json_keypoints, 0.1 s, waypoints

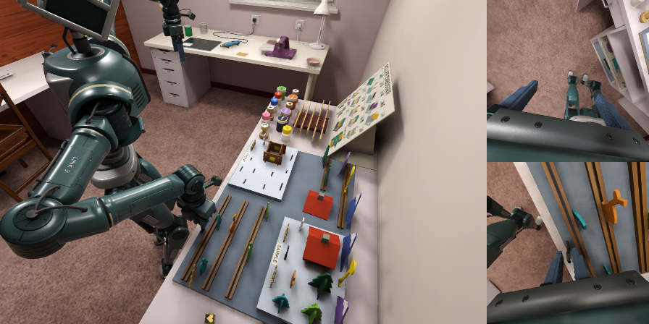R 197 -432 932, 0 0 -100, 58 -82 0, 18. L 338 244 1201, 0 0 -100, 0 -100 0, 110. Base. Camera 161 -849 1601, 29 64 -71, 91 -40 0
{"right": {"points": [197.3, -431.9, 1051.9, 186.3, -416.9, 931.8, 208.2, -448.0, 931.9]}, "left": {"points": [338.0, 243.7, 1320.9, 338.2, 178.7, 1200.9, 338.1, 308.7, 1200.9]}, "base": [0.0, 0.0, 0.000]}

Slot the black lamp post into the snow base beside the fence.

{"right": {"points": [197.1, -431.9, 1052.3, 191.4, -424.3, 932.2, 203.0, -440.6, 932.3]}, "base": [-0.1, -0.1, 0.000]}
